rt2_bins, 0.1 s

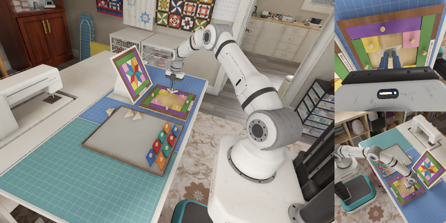R 493 -540 79, 0 0 -100, -100 6 0, 12. Base. Camera 269 488 662, 18 -78 -59, -94 -31 12

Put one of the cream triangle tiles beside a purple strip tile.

0 127 123 124 127 129 120 255 128 128 128
